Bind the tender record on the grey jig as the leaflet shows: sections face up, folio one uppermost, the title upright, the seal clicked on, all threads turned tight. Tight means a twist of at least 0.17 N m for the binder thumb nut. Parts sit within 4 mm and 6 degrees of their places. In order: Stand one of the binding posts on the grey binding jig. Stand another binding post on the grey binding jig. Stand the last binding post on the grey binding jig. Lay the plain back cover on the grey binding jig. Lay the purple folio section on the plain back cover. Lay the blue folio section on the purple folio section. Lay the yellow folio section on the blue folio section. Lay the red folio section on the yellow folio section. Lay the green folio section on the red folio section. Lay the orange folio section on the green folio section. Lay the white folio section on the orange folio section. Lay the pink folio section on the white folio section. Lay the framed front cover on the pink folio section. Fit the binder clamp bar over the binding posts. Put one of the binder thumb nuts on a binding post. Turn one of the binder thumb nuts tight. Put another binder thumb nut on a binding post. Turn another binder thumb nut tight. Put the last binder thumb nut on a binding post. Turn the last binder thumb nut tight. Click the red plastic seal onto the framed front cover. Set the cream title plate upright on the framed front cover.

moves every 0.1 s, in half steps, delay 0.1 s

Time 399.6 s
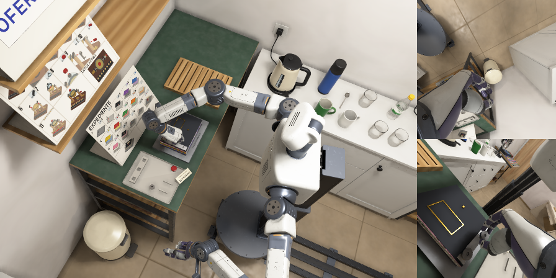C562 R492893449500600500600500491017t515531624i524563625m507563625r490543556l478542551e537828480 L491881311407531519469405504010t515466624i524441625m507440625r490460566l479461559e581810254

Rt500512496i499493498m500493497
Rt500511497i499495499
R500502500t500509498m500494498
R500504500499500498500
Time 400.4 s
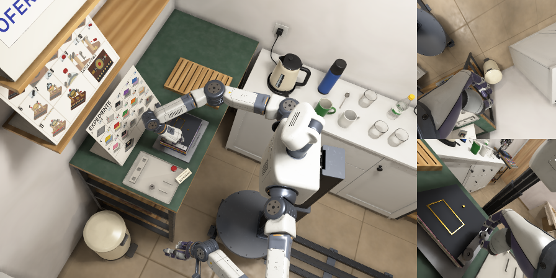C562 R492894449502600498600498491018t515531624i524563625m506563625r490543556l478542551e537830478 L491881311407531519469405504010t515466624i524441625m507440625r490460566l479461559e581810254

R500508500l501499501
R501508502t500508498i499496499m500496498
R500510500500502500500t500510497i499495498m500495498
R500510500500518500500t500509497l500500499
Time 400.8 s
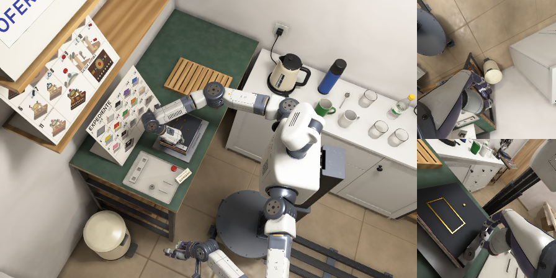C562 R492896449503600498600497491018t515531624i523563625m506563625r490543557l479541552e537831477 L491881311407531519469405504010t515466624i524441625m507440625r490460566l479461559e581810254

R500506500500542500500i499496499r500500499l500501499
R501504502500574500500t501511497i499495499m500494498e522508549
R502504504498596501500t502514496i499493498m500492497
R502502504498608501500
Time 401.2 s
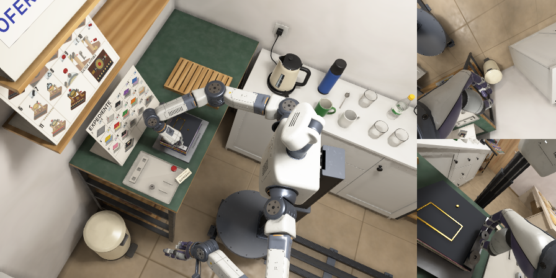C562 R492897449502600498592497460017t515531624i523563625m506563625r490543556l478542551e539832483 L491881311407531519469405504010t515466624i524441625m507440625r490460566l479461559e581810254

R502502504497612499500e568512600
R503502501497612499500m500493497
R503502501500612500500e581500590
R503502501500610500500
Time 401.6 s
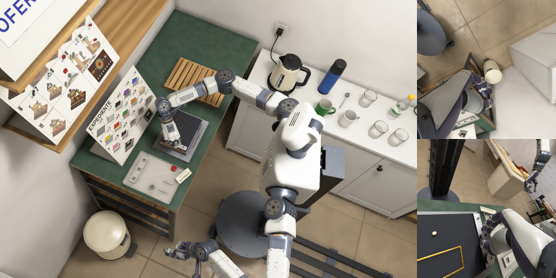C562 R492898449500600497534497406017t515532624i524563625m506563625r490543556l478542551e553835503 L491881311407531519469405504010t515466624i524441625m507440625r490460566l479461559e581810254

R503502501498604501500e567474564
R504502500498586501500e544450547
R503502501498564501500e520438528
R503502501500556500500t502512496i499494498
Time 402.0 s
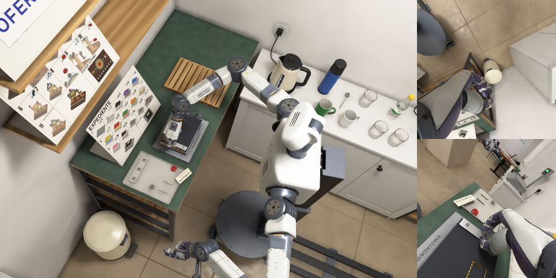C562 R492898449498600498456497410017t515532624i524563625m506563625r490543556l478542551e566825518 L491881311407531519469405504010t515466624i524441625m507440625r490460566l479461559e581811254

R503502501500552500500
R503502501500550500500
R502502499500552500500t502513496i498493498
R502502499500552500500t501514496i498492498m500492497
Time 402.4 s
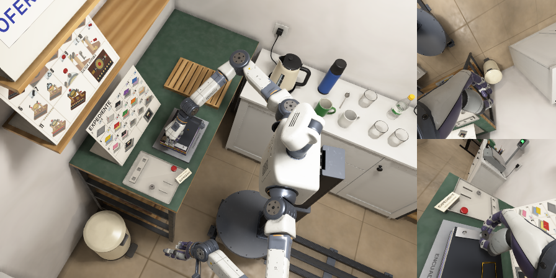C562 R493898449497600498428497430017t515532623i524563625m506563625r490543556l478542551e567820519 L491881311407531519469405504010t515466624i524441625m507440625r490460566l479461559e581811254

R502502499500554500500
R502504499502560499500t502515496m500491497
R500504500502574499500t502514496m500492497
R499502498500590500500t502513496i499493498e470540471
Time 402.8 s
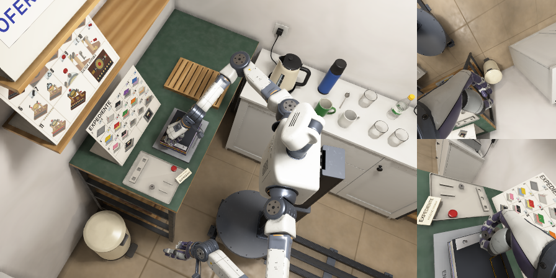C562 R493898449497600500406497465016t515532624i524563625m506563625r490543556l478542551e568825519 L491881311407531519469405504010t515466624i524441625m507440625r490460566l479461559e581811254

R499502498500604500500t501511497i499494498m500494498
R499504498502610499500t501510497e435538435
R499504498501614497500t501509497i499495498
R499502498501614497500m500495498e432536414
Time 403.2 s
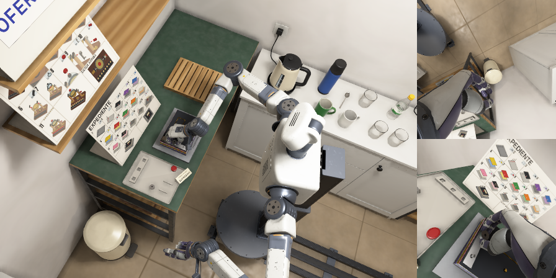C562 R492898449497600501411497546017t515531624i524563625m507563625r490543556l478542551e556835506 L491881311407531519469405504010t515466624i524441625m507440625r490460566l479461559e581811254

R499502498503614496500
R499504498503610496500t502514496i498494498m499493497e442510415
R501502497501592497500t502516495i498493498m499492497e449482432
R501502497501566497500t503517495i498492498e462472452
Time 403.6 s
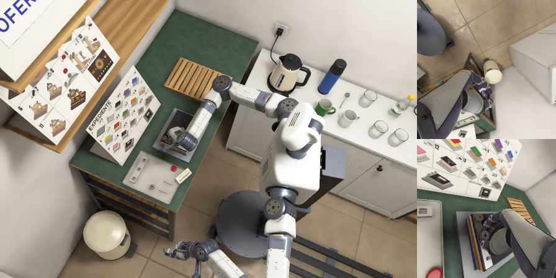C562 R492898449499600502464498593017t515531624i524563624m506563625r490543556l478542551e547839493 L491881311407531519469405504010t515466624i524441625m507440625r490460566l479461559e581811254

R501502497501536497500t503518494i499491498m500491497
hold
Rt501514495i499492497m500492497
R500502500499500498500
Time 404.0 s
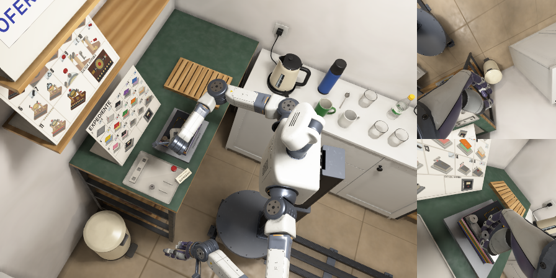C562 R492898448501600503495497600016t516532624i524563625m506563625r490543556l478542551e542836486 L491881311407531519469405504010t515466624i524441625m507440625r490460566l479461559e581810254

Rt501513496i498493498m500493497
Rt501511497i498494499m500494498
Rt501510497
Rt501512497i499493498
R502502499t501513496m500493497
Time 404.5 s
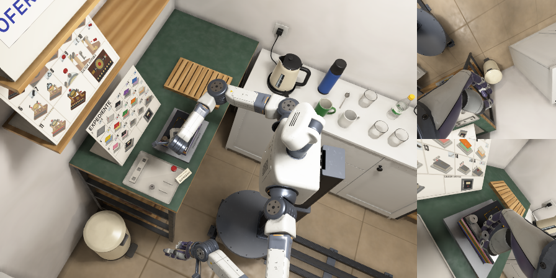C562 R492898448501600502496498600017t515531624i523563625m506563625r490543556l478542551e542836486 L491881311407531519469405504010t515466624i524441625m507440625r490460566l479461559e581810254

hold
Rt501510497i499495498m500495498
R500500500t500504499i499498499m500498499e498492501
R500500500500496500500t500499500i500501500m500501500e495478503
R500498500500464500500t500497500i500503500m500503500e499462519
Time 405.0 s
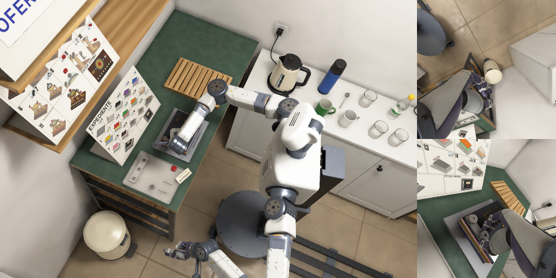C562 R492898448501600502495498600018t515531624i524564625m506563625r490543556l478542551e541834486 L491881311407531519469405504010t515466624i524441625m507440625r490460566l479461559e581810254

R500498500500428500500t500495500i500505500m500505500
R501498502500404500500t500494500i500506500m500507500r500499504l500500502e529460562
R504498503498390501500i500504500l500499503
R504498503498384501500m501502500r500497504l500499503
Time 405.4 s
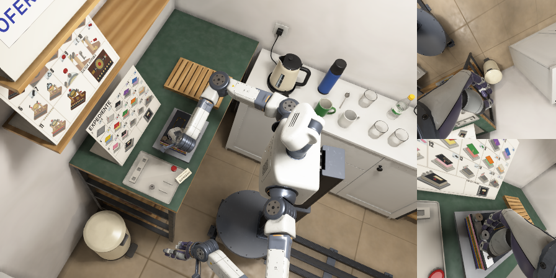C562 R492897448500600503442497582030t515525624i524570625m506570625r490542558l478542552e547825499 L491880311407531519469405504010t515466624i524441625m507440625r490460566l479461559e581811254

R501500502498384501500i500500501r500499505l501498505
R501500502498386501500t500499501r500499505
R502498504499388503500r500501503l500500503e567466564
R499498503499398503500r500500502l500500502
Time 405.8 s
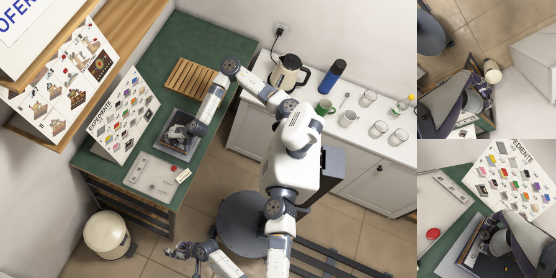C562 R493898448499600502402498519032t515524624i524571626m507570625r490540564l479540557e558821511 L491880311407531519469405504010t515466624i524441625m507440625r490460566l479461559e581811254

R499498503498414501500
R498500501497424499500e504442503 Le502500499
R495498503496440502500l500499501
R493496504496458502500
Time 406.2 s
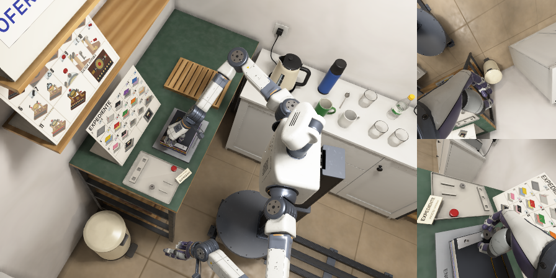C562 R493898449497600500415498447032t515523625i524570626m507570625r490540566l479540559e562808516 L491881311407531519469405504010t515466624i524441625m507440625r490460566l479461559e581810254

R496498502500468500500e483458482
R496498502501470502500e494488494
R498500501500470500500
R499500503500468500500e518558520
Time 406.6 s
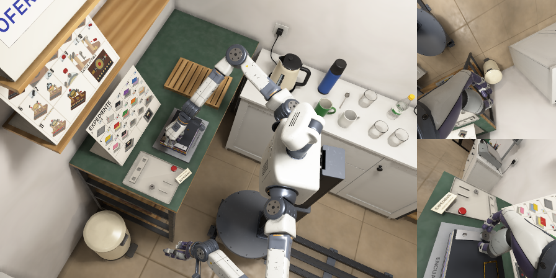C562 R493897449497600499428497430032t515523625i524570626m507570625r490540566l478539560e560804513 L491881311407531519469405504010t515466624i524441625m507440625r490460566l479461559e581810254

R499500503500466500500
R499502503500454500500e515572510
R500500500500436500500
R501500502500424500500
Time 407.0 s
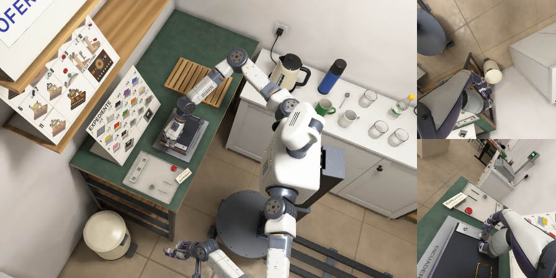C562 R492897449497600498450497413032t515523625i524570626m507570625r490540566l478539560e563817516 L491880311407531519470405504010t515466624i524441625m507440625r490460566l479461559e581810254

R497500499498410501500
R497502499500396500500e432528434
R497502499500388500500
R495500498501384502500e420506403
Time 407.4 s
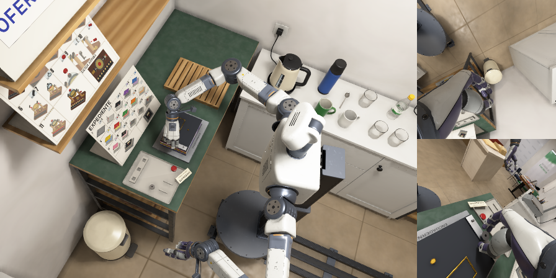C562 R493897449499600496514496401032t515523625i524570626m507570625r490540566l478539560e555827508 L491880311407531519469405504010t515466624i524441625m507440625r490460566l479461559e581810254

R496500497501384502500
R497498499503384501500
R499500498504392500500e450490404
R497500499504406500500
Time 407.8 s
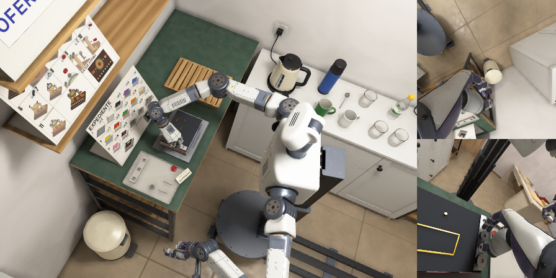C562 R492897449501600495585496447032t515523625i524570626m507570625r490540566l478539560e540828487 L491881311407531519469405504010t515466624i524441625m507440625r490460566l479461559e581810254

R496498502503436501500
R499500503503472501500
hold
hold
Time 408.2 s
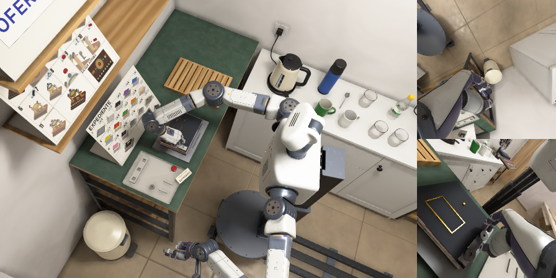C562 R492897449503600497600496491032t515523625i524570626m507570625r490540566l478539560e536827477 L491881311407531519469405504010t515466624i524441625m507440625r490460566l479461559e581810254

R498498501t500503500i500496500m500499501
R498498501t500506500i500494500m500496501
R498500501i500493499m500495500
R499502503501510502500t500505500m500494500
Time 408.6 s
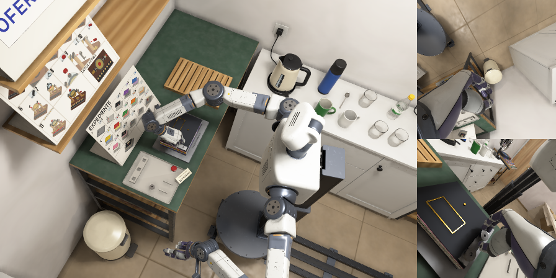C562 R492897449503600497600497491025t515527625i524566626m507568626r490540566l478539560e536827477 L491881311407531519469405504010t515466624i524441625m507440625r490460566l479461559e581810254

R501502502501546502500t500505499i500497499m500497499e513502532
R501502502500584500500t501515495i499493498m499494497r500500498l501501498
R502502504500604500500t503524491i498488496m499490495r500500497e541506583
R502502504498612501500t503520493i498489497m499491496l501500497
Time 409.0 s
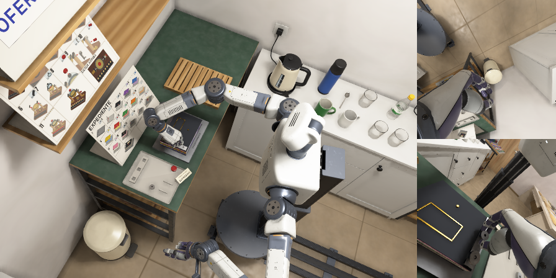C562 R492898449501600497587498451017t514531624i524563625m506564625r490540565l479539559e541828488 L491881311407531519469405504010t515466624i524441625m507440625r490460566l479461559e581810254

R504500503498616501500m500490497r500500497l500500497e573496608
R504500503498616501500r500500497
R503500501499616503500t504517494m500491497r500500497l500500498e579484591
R502500499499614503500t504515495i498492497m499493497r500500497l501501498
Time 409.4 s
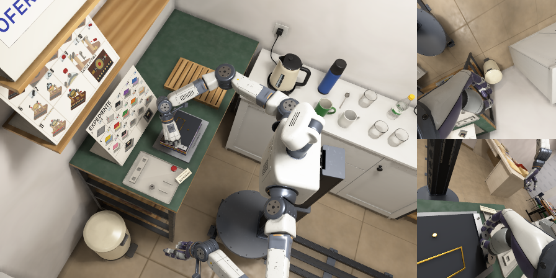C562 R492898449499600498532498405016t514532624i524562625m506564625r490540561l479540556e552827504 L491881311407531519469405504010t515466624i524441625m507440625r490460566l479461559e581810254

R502500499497594504500t503512496i499494498m499495498l501501498e556470553
R500500500497572504500t502511497r500501497l500501498
R500500500498562501500t502510497m500495498l500500498e516452516
R500500500500556500500t502511497m500494498l500501498e497436504
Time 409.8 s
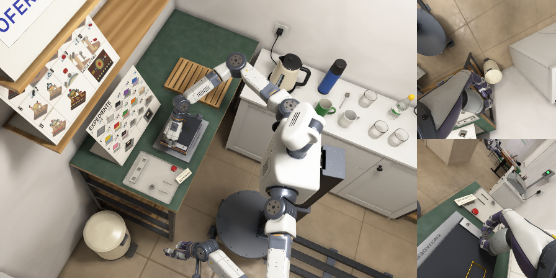C562 R492898449496600499463498407017t515532624i524562625m506564625r491540558l479541553e563821516 L491880311407531519470405504010t515466624i524441625m507440625r490460566l479461559e581810254

R500500500501546502500t502507498i499496499m500496499r499501499l500501499e489436492
R500500500499538503500e485436485
R501500502498534501500r499502499
R503500501499532498500i499495499e493482492
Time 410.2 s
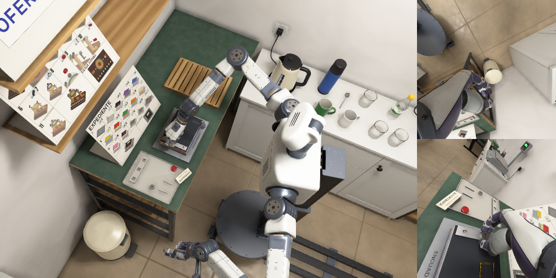C562 R492898449495600500433497426017t515531624i524562625m506564625r490542556l479542551e562807515 L491881311407531519469405504010t515466624i524441625m507440625r490460566l479461559e581810254

R502502499499534498500
R500502500500534500500t501509498m500495498
R501502502500542500500t501508498
R500502500502562499500t501510497i499494498e505552504 Le498500501
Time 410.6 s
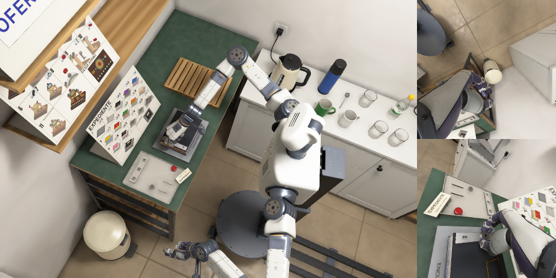C562 R493897449495600501415497448017t515532624i524562625m506564625r490543556l478542551e563812517 L491881311407531519469405504010t515466624i524441625m507440625r490460566l479461559e581810254

R498502501500582500500m500494497
R498502501501598502500e469548472
R498500501501610502500
R498500501501614502500t501512497i498492498m500493498e433534432
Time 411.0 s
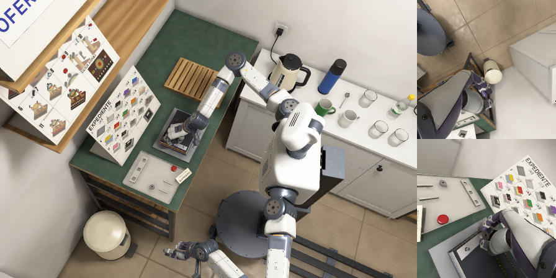C562 R493898449497600503400497499016t516532624i524562625m506565625r490543556l478542551e560820514 L491881311407531519469405504010t515466624i524441625m507440625r490460566l479461559e581810254

R498502501501616502500t501513496i498492497m500492497
R498500501502614499500t501510497i498494498m500494498e439538417
R499500503502612499500t501508498i499496499m500496499
R501502502502606499500e453514423
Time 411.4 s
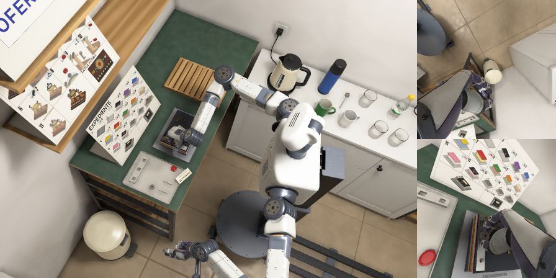C562 R492898448499600504433496575016t516531624i524561625m507564625r490543556l478542551e547828499 L491881311407531519469405504010t515466624i524441625m507440625r490460566l479461559e581810254

R501502502502592499500t501508498m499497499e456478433
R500500500502560499500e471474455
R500500500500524500500m500496498
R501500502500506500500t500506499i499497499m500497499
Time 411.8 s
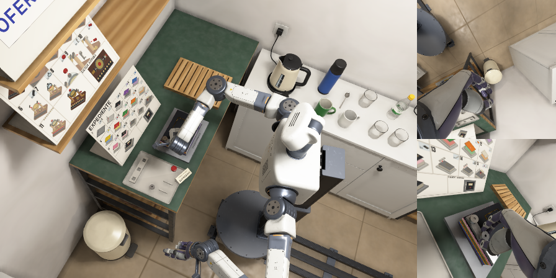C562 R492898448502600504493496600017t516531624i524561625m506564625r490543556l478542551e539828485 L491881311407531519469405504010t515466624i524441625m507440625r490460566l479461559e581810254

hold
Rt501507498i499496499
R500502500500498500500t501509498e504512503
Ri499495499m500495499e510532506
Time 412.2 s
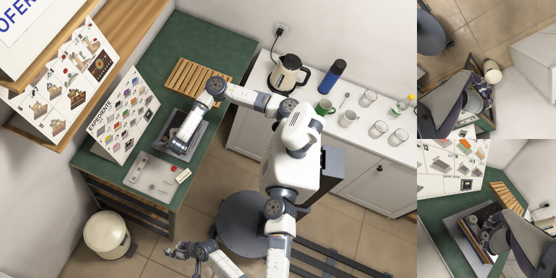C562 R492898449502600504496496600017t515531624i523561625m506564625r490543556l478542551e539828484 L491881311407531519469405504010t515466624i524441625m507440625r490460566l479461559e581810254

Rm500495498e512542505
Rt501507499m500496499e513544502
Rt500504499i500497499m500498499e513536502
R500500500500496500500t500501500i500500499m499500500
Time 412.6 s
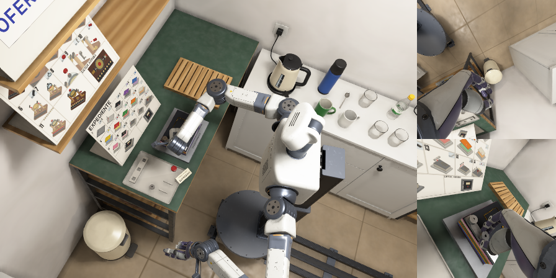C562 R492898449502600504495496600017t515531624i523561625m506564625r490543556l478542551e541835485 L491881311407531519469405504010t515466624i524441625m507440625r490460566l479461559e581810254

R500500500500476500500t500499500i500502500m500502500e501478515
R501498502500438500500t500497500i500504500m500504500e502436538
R503498501500406500500t500493500i500508500m501507500r500499501l500499501
R505500502500392500500t500493499m500504500r500499502l500498504
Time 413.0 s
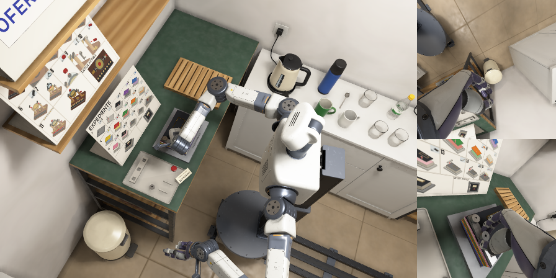C562 R492897448502600505473496596021t515529625i524564625m506566625r490543556l478542551e542831489 L491881311407531519469405504010t515466624i524441625m507440625r490460566l479461559e581810254

R505500502500388500500t500496500r500498506l500499503
R501498502500386500500r500499504l501499505e559464579
R501498502499386498500l501499504
R503498501499386498500t500501500r500498503l501499504e568462570
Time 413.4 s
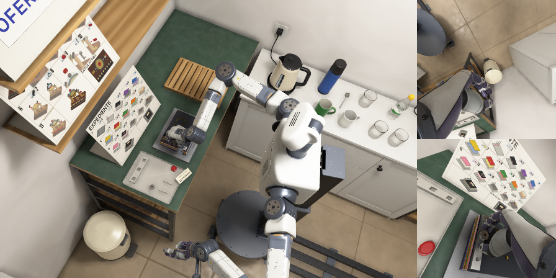C562 R492898449498600505407496536033t515523625i524570625m506570625r490541561l478540556e555821509 L491880311407531519470405504010t515466624i524441625m507440625r490460566l479461559e581810254

R501498502498392501500r500498503l500500502
R499498503498404501500r500499503
R500500500497416499500l500500501e511444508 Le500500500
R497498499497430499500r500501501
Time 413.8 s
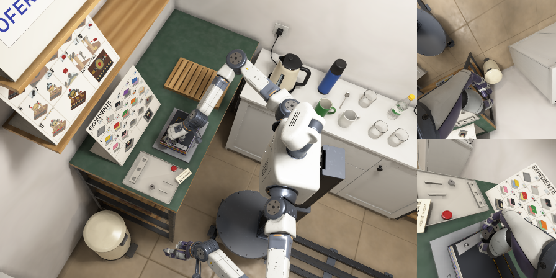C562 R493898449496600503408498461032t515523625i524571625m506570625r490539564l478539559e563812516 L491880311407531519470405504010t515466624i524441625m507440625r490460566l479461559e581810254

R494494501498450501500r500501501
R495496503498464501500r500501501e481454478
R496498502498470501500e489482488
R498498501498470501500
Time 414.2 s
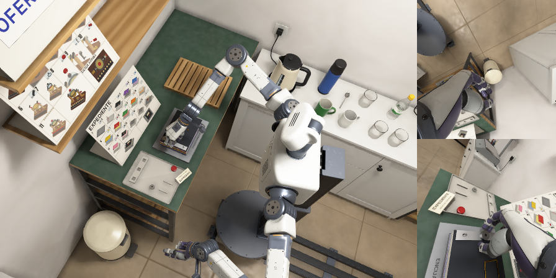C562 R493898449496600501427497431032t515523625i524571625m506570625r490540566l478539560e559802512 L491881311407531519469405504010t515466624i524441625m507440625r490460566l479461559e581810254

R500500500500470500500
R501502502500470500500e522568524
R498500501500466500500
R499500503500450500500e510572506
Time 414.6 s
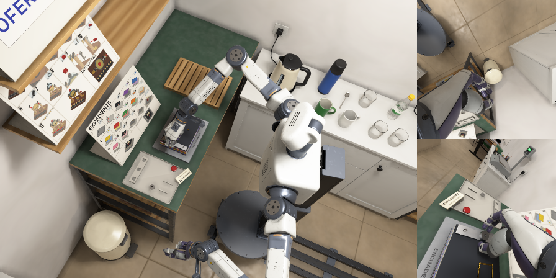C562 R492897449495600500442497418032t515523625i524571625m506570625r490540566l478539560e562810515 L491881311407531519469405504010t515466624i524441625m507440625r490460566l479461559e581810254

R500500500500430500500
R499502503500418500500
R496500500500404500500e447532449
R497500499502392499500
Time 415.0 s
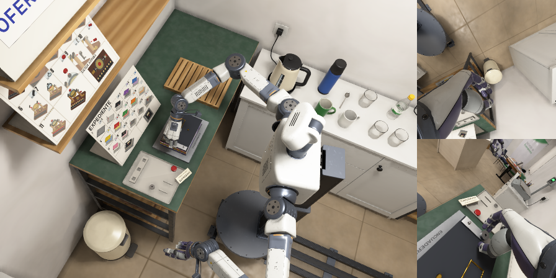C562 R492897450496600498486497401032t515523625i524571625m506570625r490540566l478539560e561824514 L491880311407531519469405504010t515466624i524441625m507440625r490460566l479461559e581810254

R496500497502388499500e423510412
R497500499502388499500
R497500499502386499500
R497500499504390498500e441494396
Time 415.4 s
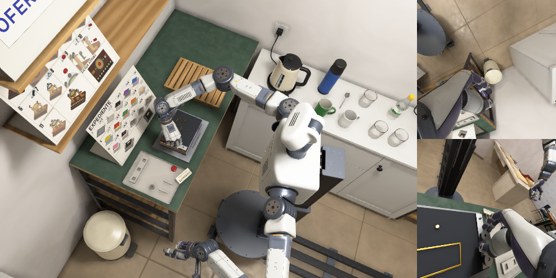C562 R492897449499600495563497422032t515523625i524571625m506570625r490540566l478539560e546827496 L491881311407531519469405504010t515466624i524441625m507440625r490460566l479461559e581810254

R497500499504400500500
R496498500504416500500
R498500501504454500500
hold
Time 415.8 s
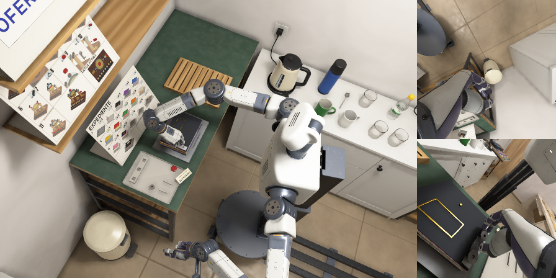C562 R492897449503600496599496485032t515523625i524571625m506570625r490540566l478539560e536827478 L491881311407531519469405504010t515466624i524441625m507440625r490460566l479461559e581810254

R499500503503498501500
hold
Rt500505500i500496500m500495500
hold
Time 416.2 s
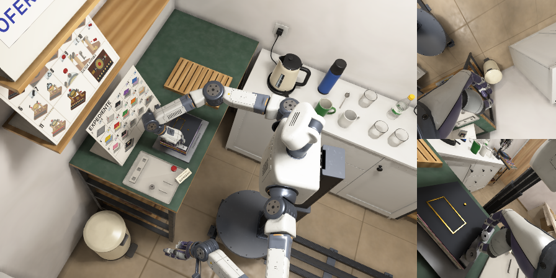C562 R492897449503600497600497491032t515523625i524571625m506570625r490540566l478539560e536827477 L491880311407531519469405504010t515466624i524441625m507440625r490460566l479461559e581810254

Rt500505500i500496500m500495500
Rt500504500i500496500m500496500
Rt500501500i500499500m500499500
Rt501512497i499495499m500494498r500500499l501500499
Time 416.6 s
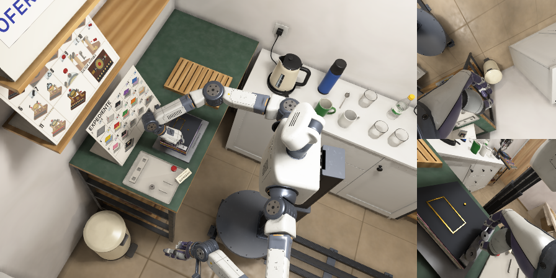C562 R492897449503600498600497491021t515529625i524565625m506564626r490540566l478539560e536826477 L491881311407531519469405504010t515466624i524441625m507440625r490460566l479461559e581810254

Rt502521493i499492498m500490496r500500497l501500497
Rt500511497i499496499m500494498
R501500502500502500500t500510497m500493497r500500497l501500497
R501500502500514500500i499496499r500500497l501501497
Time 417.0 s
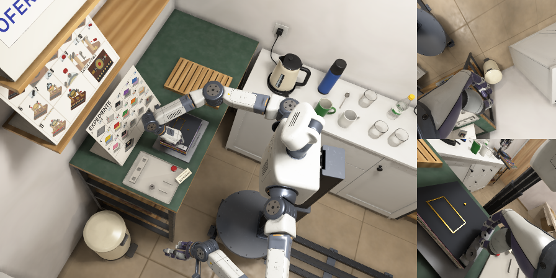C562 R492897449503600498600497491017t516532624i523563625m506564626r490540563l479539557e536827477 L491881311407531519469405504010t515466624i524441625m507440625r490460566l479461559e581810254

R501502502500532500500i500497499e505500518
R501502502500566500500t501509497m500494497r500500497l500500498
R501502502499596503500l500500498
R504502503499608503500t501511497r500501497l500500498e555502600
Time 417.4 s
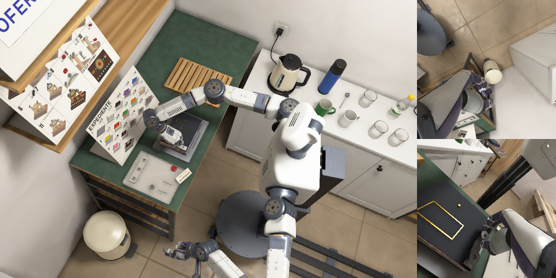C562 R492898449502600497590497456017t515531624i524563625m506564625r490540560l479540554e540828487 L491881311407531519469405504010t515466624i524441625m507440625r490460566l479461559e581810254

R505502504498612501500t502515495i499495498m499492497l500501498
R504502503498610501500t502519494i499493498m499490496e571494598
R503502501498612501500t503519493m499489496r500501499l500501499
R503500501498608501500t503521492i498491497m500487495l500501499e574480578
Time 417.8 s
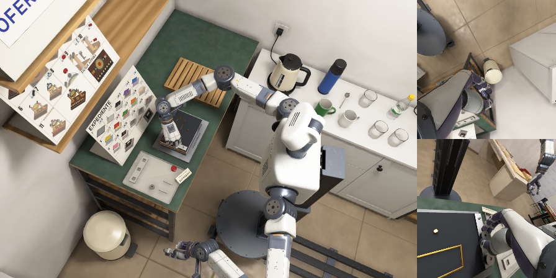C562 R492898449498600498529498404016t515533623i524563624m506564625r490541557l479541552e554826507 L491880311407531519470405504010t515466624i524441625m507440625r490460566l479461559e581810254

R503500501499604503500t503520493r499501499
R502500499499582503500t503519493m500488495r499501499e539462538
R502500499499560503500
R500500500499550503500t503517494i499492498m500490496r500501499e504448507
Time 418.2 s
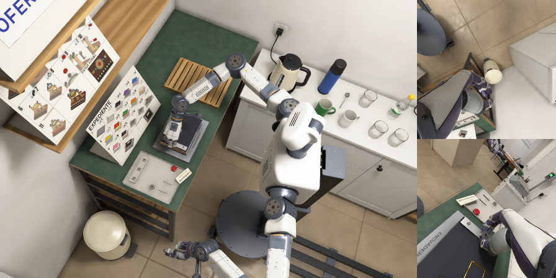C562 R492898449496600499462498408016t515533623i523563624m506563625r490542556l478542551e563819516 L491881311407531519469405504010t515466624i524441625m507440625r490460566l479461559e581810254

R500502500499546503500t502516495i499493498
R502502499500544500500t502515495m500491497
R502500499500538500500t501514496e478428476
R502500499500532500500i499494498e480440477
